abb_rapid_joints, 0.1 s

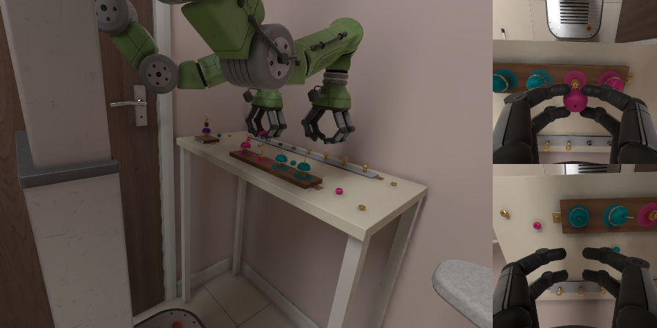R joints -6 -26 68 68 125 141 42, 444 -159 104, 0 0 -100, 1 100 0, 21, tips 19 -18 130, 18 18 131, -18 18 131, -18 -18 131. L joints -32 -16 44 86 118 150 59, 385 10 85, 0 0 -100, 1 100 0, 15, tips 18 16 129, 18 -15 130, -18 -13 130, -18 15 130. Torso joints 835. Base. Camera -159 -523 257, 63 70 -32, 76 -65 7
T_ROB_R: MoveAbsJ [-6.0,-25.9,67.6,67.9,125.2,141.3,41.6], vmax, fine, tool0;
T_ROB_R: g_MoveTo 20.8;
T_ROB_R: Set_thumb [18.6,-18.5,130.1];
T_ROB_R: Set_index [18.4,18.3,130.5];
T_ROB_R: Set_middle [-18.4,18.2,130.6];
T_ROB_R: Set_ring [-18.4,-18.1,130.5];
T_ROB_L: MoveAbsJ [-31.6,-16.4,44.3,85.6,117.9,150.3,59.2], vmax, fine, tool0;
T_ROB_L: g_MoveTo 15.0;
T_ROB_L: Set_thumb [18.5,16.4,129.5];
T_ROB_L: Set_index [18.4,-14.6,130.4];
T_ROB_L: Set_middle [-18.4,-13.3,129.5];
T_ROB_L: Set_ring [-18.4,15.0,130.3];
Set_torso [834.9];
Set_base [0.0,0.0,0.0];

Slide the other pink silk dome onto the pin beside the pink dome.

T_ROB_R: g_MoveTo 21.0;
T_ROB_R: Set_thumb [18.6,-18.9,130.9];
T_ROB_R: Set_index [18.4,18.5,130.7];
T_ROB_R: Set_middle [-18.4,18.5,130.8];
T_ROB_R: Set_ring [-18.4,-18.4,130.7];
T_ROB_L: MoveAbsJ [-31.6,-15.7,42.0,86.4,119.6,148.3,60.9], vmax, fine, tool0;
T_ROB_L: g_MoveTo 0.1;
T_ROB_L: Set_thumb [18.5,15.1,129.6];
T_ROB_L: Set_index [18.4,-9.7,128.3];
T_ROB_L: Set_middle [-18.4,-10.6,128.5];
T_ROB_L: Set_ring [-18.4,10.0,128.1];
